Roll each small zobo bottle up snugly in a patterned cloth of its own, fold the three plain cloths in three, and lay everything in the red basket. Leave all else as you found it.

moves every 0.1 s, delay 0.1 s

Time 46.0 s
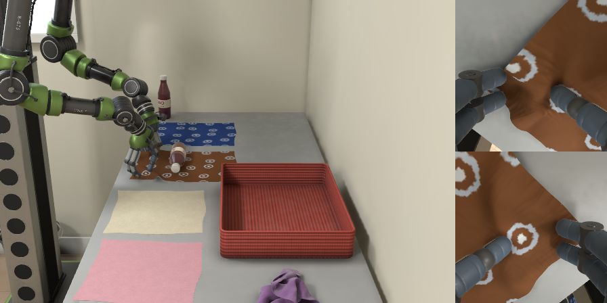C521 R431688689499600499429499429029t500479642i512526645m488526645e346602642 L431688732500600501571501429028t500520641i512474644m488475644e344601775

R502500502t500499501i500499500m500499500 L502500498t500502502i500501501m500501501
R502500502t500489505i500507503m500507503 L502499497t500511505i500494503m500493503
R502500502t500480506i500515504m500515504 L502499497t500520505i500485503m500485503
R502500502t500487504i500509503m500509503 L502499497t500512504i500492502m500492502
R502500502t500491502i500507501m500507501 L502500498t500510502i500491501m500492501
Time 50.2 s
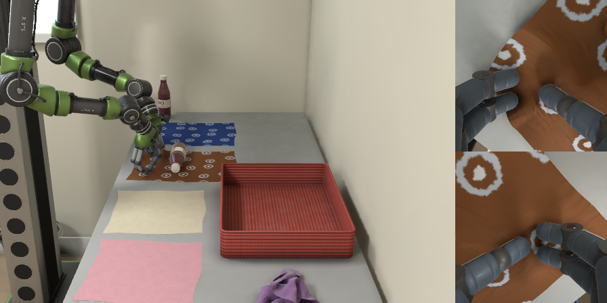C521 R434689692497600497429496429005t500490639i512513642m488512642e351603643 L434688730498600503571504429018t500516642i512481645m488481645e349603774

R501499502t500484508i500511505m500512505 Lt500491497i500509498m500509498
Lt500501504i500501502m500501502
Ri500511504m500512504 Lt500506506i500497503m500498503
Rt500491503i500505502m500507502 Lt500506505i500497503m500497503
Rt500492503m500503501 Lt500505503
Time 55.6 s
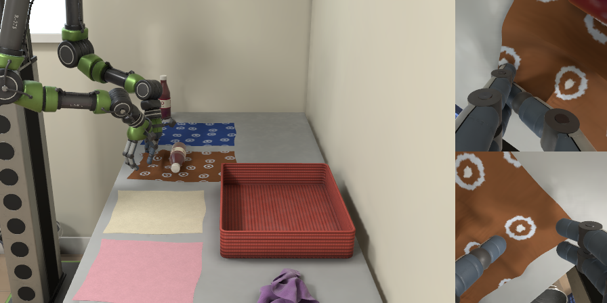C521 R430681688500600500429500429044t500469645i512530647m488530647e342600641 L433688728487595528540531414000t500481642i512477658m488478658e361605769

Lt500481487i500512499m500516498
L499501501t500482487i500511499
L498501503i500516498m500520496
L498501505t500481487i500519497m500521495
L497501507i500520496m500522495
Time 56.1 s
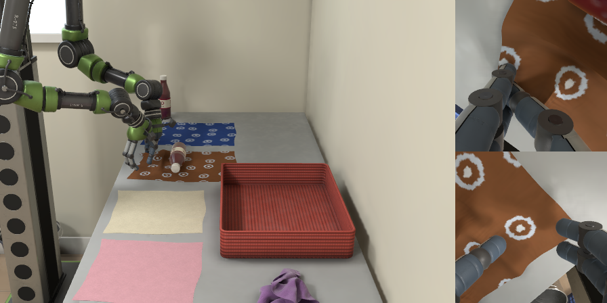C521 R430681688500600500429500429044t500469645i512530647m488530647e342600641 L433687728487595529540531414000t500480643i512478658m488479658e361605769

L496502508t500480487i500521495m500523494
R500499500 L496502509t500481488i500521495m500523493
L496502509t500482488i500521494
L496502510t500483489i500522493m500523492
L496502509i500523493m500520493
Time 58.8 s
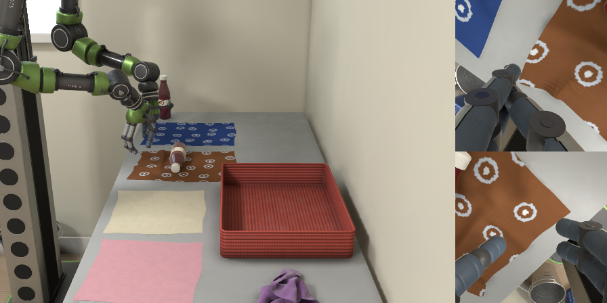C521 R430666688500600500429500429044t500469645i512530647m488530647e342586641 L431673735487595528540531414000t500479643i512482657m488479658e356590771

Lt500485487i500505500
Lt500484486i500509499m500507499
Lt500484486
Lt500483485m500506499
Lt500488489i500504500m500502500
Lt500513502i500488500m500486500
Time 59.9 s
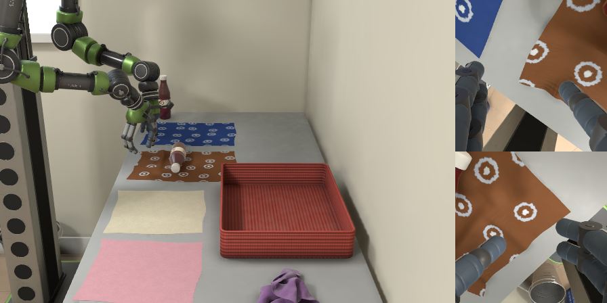C521 R430666688500600500429500429044t500469645i512530647m488530647e342585641 L431673735487595528540531414088t500548651i512441654m488444655e357590771

Lt500512497i500493498m500487494
Lm500488495
R500499500499499500500 L499500500500501500500t500499500i500502499m500493496
R499500500498498500500 L499500501501502500500t500497501i500504500
R499500500497496500500 L499500501501505501500t500492501i500505499m500504499
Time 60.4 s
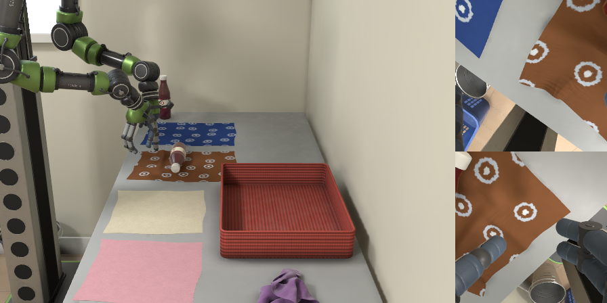C521 R430666688500600500429500429044t500469645i512530647m488530647e342585641 L431673735487595528540531414126t500576644i512425648m488428649e357590771

R499500499495494500500 L499500502502507501500t500493501
R499500499493492500500t500499500i500501500m500501500 L499500502502509501500t500486501i500509499m500510499
R499501498492490500500 L499500502503511501500i500509499m500509499
R500501498490487501500 L499500503503514501500t500488500i500510499m500508499
R499502497489485501500 L499500503503517502500t500489500i500510499m500509499
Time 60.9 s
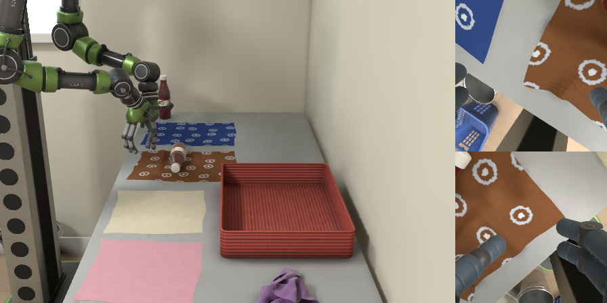C521 R430666687500600494435496424045t500468645i512531647m488531647e344586640 L431673735489594531533533412111t500563646i512435648m488435648e357590771

R499502497489482501500t500499500i500501500m500501500 L499500504502519502500t500489500i500511500m500510500
R498503497489481501500 L499501504501520502500t500488500i500512500m500510500
R498503497490479501500 L499501504501520502500t500488500i500512500m500511500
R498503496492478501500 L498501504500521502500t500488500i500512500m500511500
R498503496493478501500 L498501504499521502500t500489500i500512500m500511500
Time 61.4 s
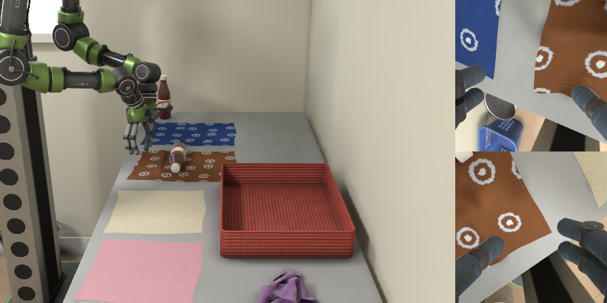C521 R430667686503598478456482412047t500467645i512531647m488532647e348587641 L431673737496593536507537407075t500544646i512454647m488451647e358590770

R498503496494477501500 L498501504497521502500t500495500i500511500m500511500
R498503496494477502500 L498501504496521502500t500496500i500505500m500510500
R498503496495477502500 L499501505496520502500i500504500m500505500
R498503497496477502500 L499501504495520501500i500501500m500501500
R498504497497477501500 L499501504495520501500t500495499i500505499m500503499
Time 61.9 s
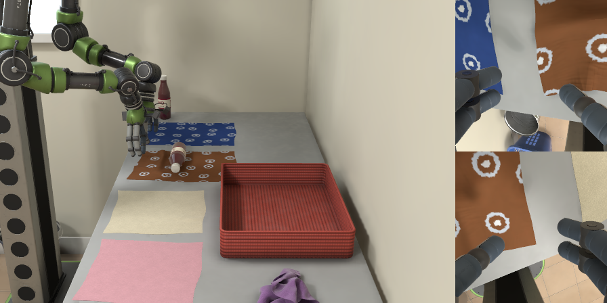C521 R429668684509595472485473405047t500467645i512532647m488532647e349588642 L430674739503594533479533408051t500534646i512466647m488465647e357590770

R498504497499477501500 L499502504494520501500t500500499i500501500m500502500
R498504497500477501500 L499502503493520500500t500501500m500502500
R498504497502477501500 L499502503491519500500
R499504497503477501500 L499502503490519500500
R498504497504477501500 L499502503489518500500
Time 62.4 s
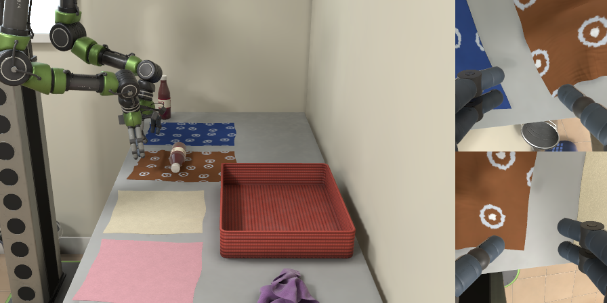C521 R429670683517595474517471406047t500467645i512532647m488532647e349588643 L430675740511597523454525415048t500533645i512468647m488468647e355589769

R498504497505477500500 L499502503489518499500
R498504497506477500500 L499502502489518499500
R498505497507477499500 L499503502488517498500
R498505498508478499500 L499503502487517497500
R498505498509479498500 L499503502487516497500
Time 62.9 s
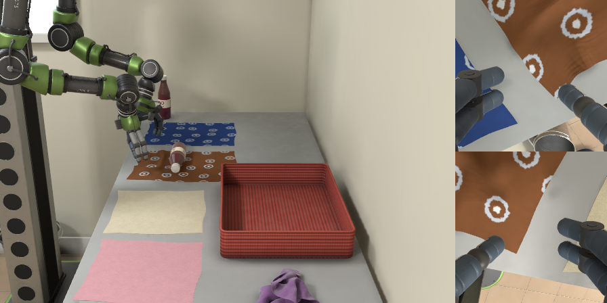C521 R429672682523597487546478414047t500467645i512532647m488532647e347587645 L430676741515599505434514426049t500534646i512468647m488468647e354589767

R499505498510479497500 L499503502486516496500
R499505498511480497500 L499503501486515496500
R499505498512480496500 L499503501485514495500
R499505498513481496500 L499503501485513495500
R498506498514481495500 L499504502485513494500
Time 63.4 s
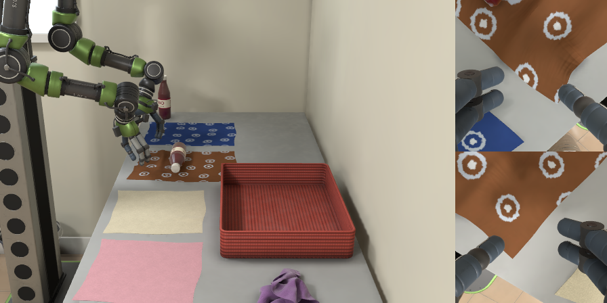C521 R428674681527596508568487428047t500467645i512532647m488532647e346587649 L430677741519597482420504440049t500534646i512468647m488468647e354589765

R499506499514482495500 L500504501484513494500
R499506499515483494500 L500504501484512493500
R499506499515484493500 L499504500484512493500
R499506499516484493500 L499504500484511492500
R499506500516485492500 L499504500484510491500
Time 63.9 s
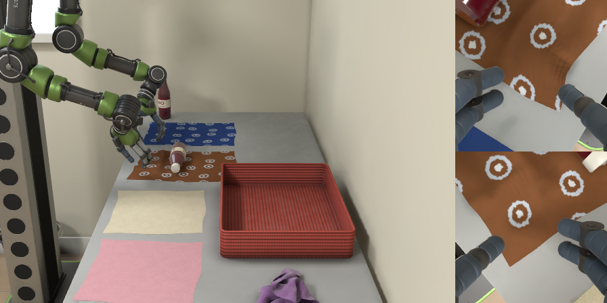C521 R428677681529590534583494445047t500467645i512532647m488532647e349588654 L430679741522588458411500454049t500534646i512468647m488468647e358590763

R499507500517486491500 L499505500484509491500
R498508500517487491500 L499505499483508490500
R498508500518488490500 L499506499483507490500
R498509500518489489500 L499507499483507489500
R499509500518490489500 L499507499484506489500
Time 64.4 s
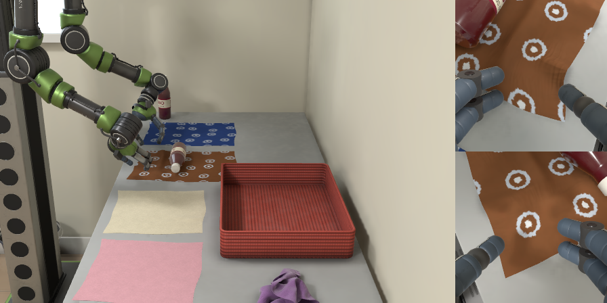C521 R428679682529575559592495461047t500467645i512532647m488532647e357590657 L430681740525573436406503466049t500534646i512468647m488468647e364591762

R499509500517491489500 L499507499484506489500
R499508500516492489500 L499507499485506489500
R498508501514492489500 L499507499487505489500
R499507501513493490500 L499506499489504490500
R499506501511495492500 L499505499491503492500
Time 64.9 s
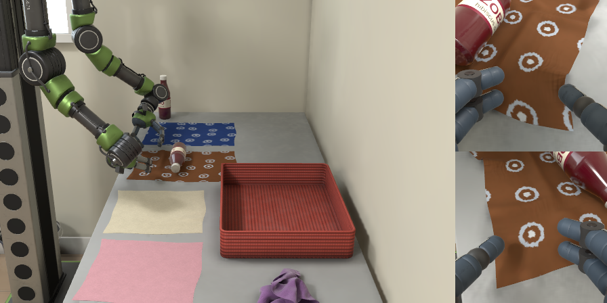C521 R428682682531554578595489471047t500467645i512532647m488532647e368591655 L430683739529553420405511472049t500534646i512468647m488468647e374591766

R499505500509496494500 L499504499492503494500
R499504500507497495500 L499503500494502495500
L499502500496501496500
R499501500502499498500
L499500500
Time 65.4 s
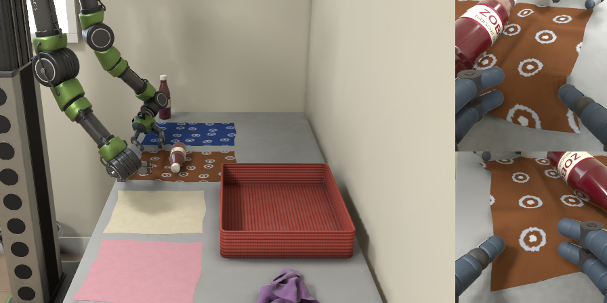C521 R428684683530541586595483474047t500467645i512532647m488532647e379590650 L430685739531541414405516474049t500534646i512468647m488468647e383590770

hold
hold
hold
R499502500 L500502500
R499504500 L500504500
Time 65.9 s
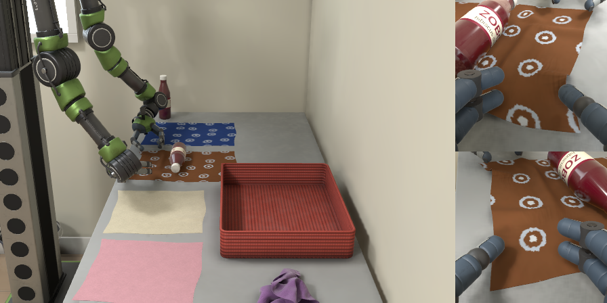C521 R428684683530540586595483475047t500467645i512532647m488532647e379590650 L430685739531540414405517474049t500534646i512468647m488468647e383590770

R499506500 L500505501
R498507500 L500506501
R499507500 L500507501
R498507500 L500507501
R498507500 L500507500
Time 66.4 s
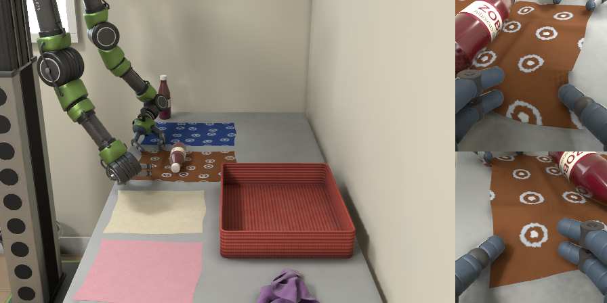C521 R427687683530540586595483475047t500467645i512532647m488532647e382590649 L431687739531540414405517474049t500534646i512468647m488468647e388589772

R499506500 L501506501
hold
L500504500
hold
Rt500498501
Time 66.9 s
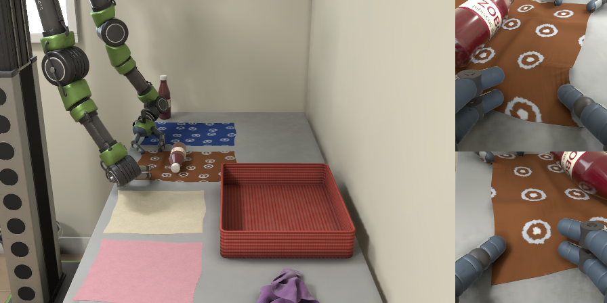C521 R427688683530539587595484474046t500468645i512532647m488532647e387589647 L431688739531539413405516474048t500533645i512468647m488468647e395586776

hold
hold
R501504499499500498500t500502500i500497499m500498499 L502504501t500497500i500503500m500503500
R502504499498500497500t500508499i500493499m500493499 L503504501502500497500t500490498i500508498m500508498
R503504499t500518495i500486497m500486497 Lt500480494i500516496m500516496
R505504499497500496500t500527490i500480494m500479494 L504503501502500496500t500471489i500522493m500524493
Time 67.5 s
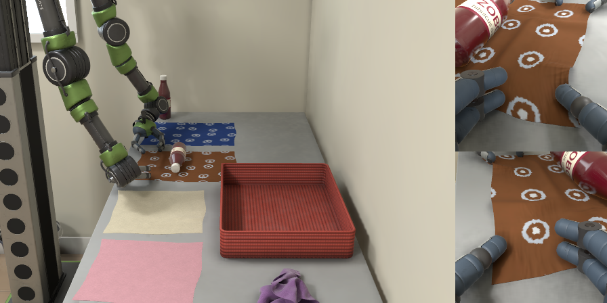C521 R427688683530539587595483474040t500471645i512528646m488529646e388589647 L431688739531539413405517474039t500528644i512473646m488470646e396586776

R503503499498500497500t500524491i500480494m500478494 L503503501502500497500t500477491i500519495m500522494
R501503500498500498500t500513496i500488497m500483496 L501503500502500498500t500489497i500511498
R499503500499500498500t500483508i500511505m500502503 L499503500502500499500t500500503i500503501m500515497
R499503500t500481509i500513506m500502503 L498503500502500499500t500505505i500498502m500511498
R500503500499500499500 L499503500t500508505i500495503m500508500
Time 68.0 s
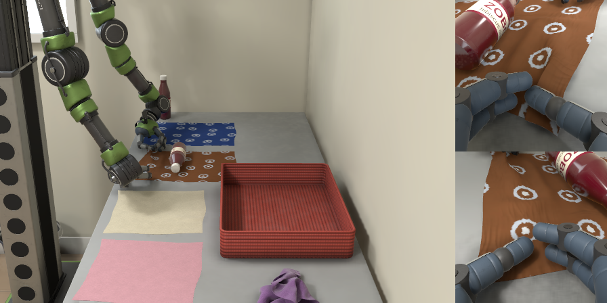C521 R429688682532539586594477475004t500493639i512510642m488519644e386589647 L433688739533539414406523474000t500504637i512492641m488481644e394587775

R503503500499501499500t500497502i500502501m500499502 L500503500501500499500t500511506i500492504m500504501
R504503500498500499500t500501500i500497499m500499500 L501503500t500512505i500491504m500501501
R504503500498500499500t500509498i500492498m500495499 L502503500501500499500t500509503m500500501
R503503500499500499500t500515494i500487496m500490496 L502502500t500506502
Rt500511496i500490497m500492498 Lt500505501
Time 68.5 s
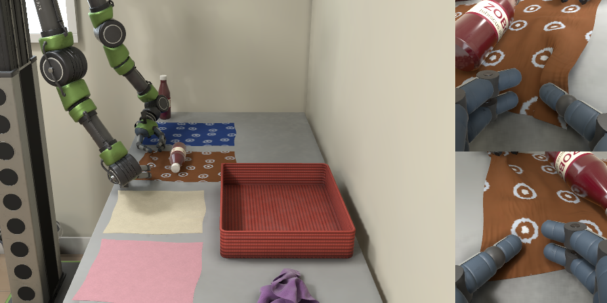C521 R430688682533539586593474475014t500485643i512516645m488518645e385589647 L433688740534538414407526475017t500517644i512482646m488482646e393587775

Rt500492503i500505502m500502502 Lt500506502i500499500m500499502
Rm500504503 Lm500498502
Ri500509503 Lt500506502m500497502
Rm500504502 Lm500496502
Rt500497501m500504503 Lm500495502
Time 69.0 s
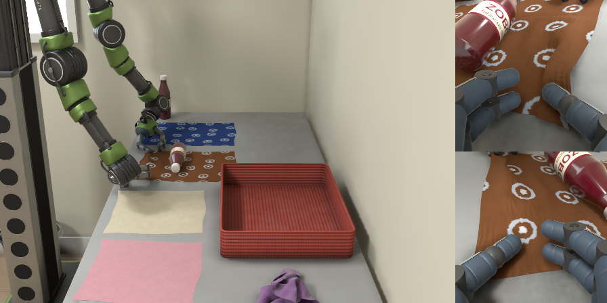C521 R430688682534538586593473475018t500482645i512518646m488517646e385589647 L434688740534538414407527475019t500519645i512481646m488484646e392587774

Rt500495501i500502500m500507502 Lt500506502
R501502501499500502500t500494501i500502500m500507503 Lm500494502
R500501501t500491501i500504500m500510502 Lt500507502
R499501501500500503500t500490501m500510502 Lm500493502
R497500502500500503500t500487501i500505500m500512501
R496499502501500504500t500487501m500506499 Lm500495501
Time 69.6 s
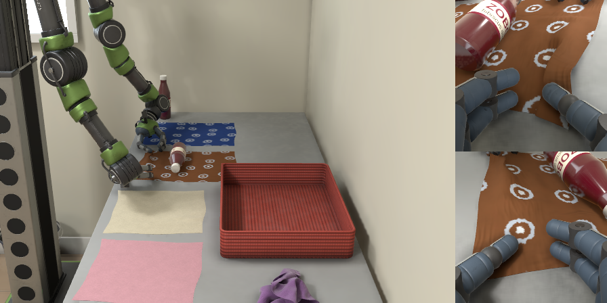C521 R430688682533539586594475475026t500480644i512522646m488524648e385589648 L434688740534538414407526475021t500519645i512481646m488481647e393587775

R495499502t500485501i500505500m500502498
R495499502501500503500t500487501m500498499 Lt500508501
R496499502500500503500t500487501i500505500m500501500 Lm500496500
R496498501500500503500m500501500 Lt500508502
R496498501500500503500t500491500i500504500m500503500
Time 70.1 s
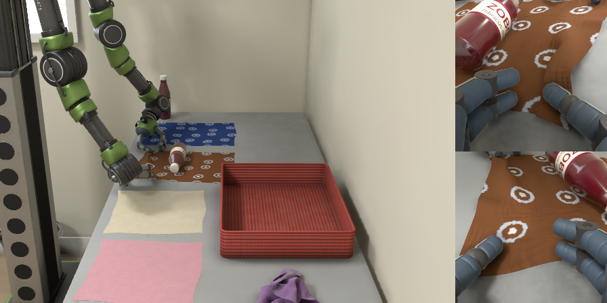C521 R429687682532540586595480475047t500464645i512529647m488529647e385590648 L434688740534539414407526475021t500519645i512481646m488481647e393587775

R496498501501500502500t500494500
Rt500499500 Lt500508502
Rt500506500 Lt500508502m500502500
R499500500500500501500t500508500 Lt500505501m500502499
Rt500507500 Lt500498499i500503499m500504498
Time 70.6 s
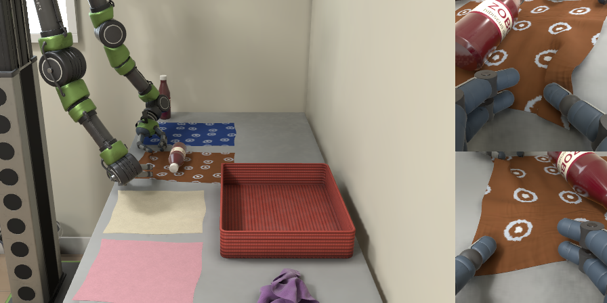C521 R428687683531540587595482475053t500461646i512531647m488532647e384590648 L434688740534539414407525475023t500520645i512481646m488478647e393587775

Lt500494498i500506498m500506498
Rt500502500 Lt500493498
Li500505499m500506499
hold
Lt500500501i500501500m500504499
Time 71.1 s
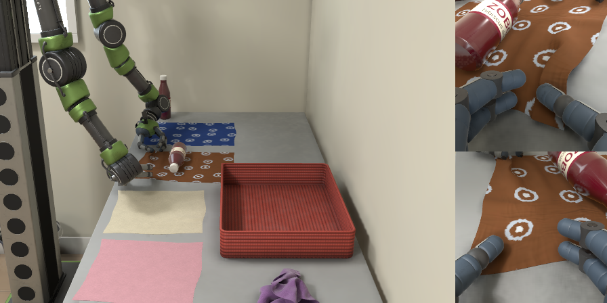C521 R428687683530540586595483475048t500466646i512532647m488532647e384590648 L434688740534539414407527475011t500513643i512488645m488481646e393587775

Lt500502501i500498501m500503500
R500501500500500499500 Lt500503501m500502500
R499502501500500498500 Lt500503501
R499503501 Li500498501
R499504501499500498500 Lm500501501
R499505500499500498500 Lt500503501
R499505500499500498500 Li500499500
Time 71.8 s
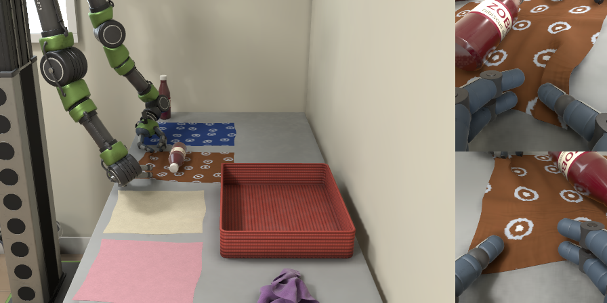C521 R428688683531539587595481475048t500467645i512532647m488532647e385589648 L434688740534539414407527475015t500515644i512485646m488481646e392587774

Lm500501500
hold
R501505499
hold
Rt500497501
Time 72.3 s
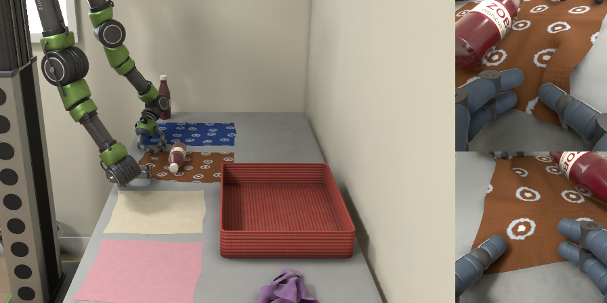C521 R427688683531539587595481475046t500469645i512532647m488532647e386589647 L434688740534539414407527475016t500516644i512484646m488480646e393587775

hold
R502505499t500501501i500498500m500498500
R502505499497500496500t500506499i500495499m500495499
R503505499t500512497i500490498m500490498
R505505499497500495500t500521494i500484496m500484496
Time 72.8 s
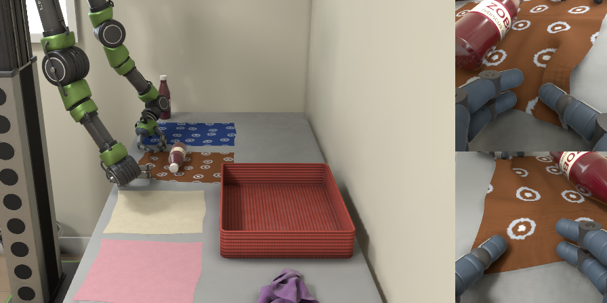C521 R427688683531538587595482475044t500469645i512530646m488530647e387589647 L434688740534539414407527475016t500516644i512484646m488480646e393587775

R506504499497500495500t500519494i500485496m500485496
R504503499498500495500t500512497i500490498
R502503499498500497500t500505500i500494500m500490499
R501503499498500497500t500498503i500499502m500494501 Lt500502501
R501503499498501498500i500501502m500496501
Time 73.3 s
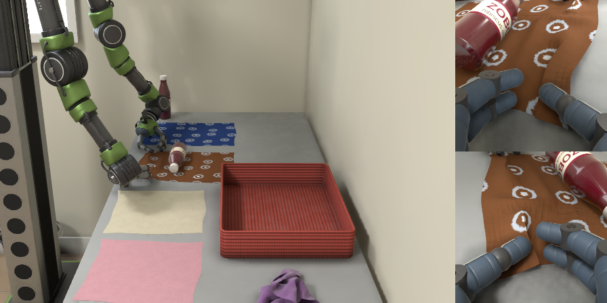C521 R430688683533538586593474475007t500491640i512512643m488517644e385589648 L434688740534539414407527475016t500516644i512484646m488480646e393587774

R501503499498501498500t500496503
R502503499499501498500t500497502i500501501m500498501
R503503499499500498500t500495502i500503501m500500501
Rt500494502i500505502m500503502
Rt500494502m500504502 Li500499500
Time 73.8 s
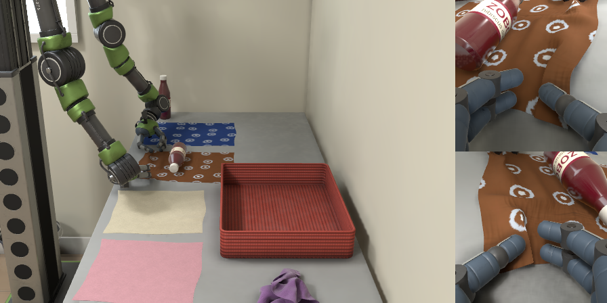C521 R430688682535538586592470475012t500485644i512515645m488515644e383590648 L434688740534539414407527475016t500516644i512484646m488480646e393587775

Rt500494502m500505503
Rt500493502m500505502
Rt500492502
Rt500492503m500503501
Rt500492503
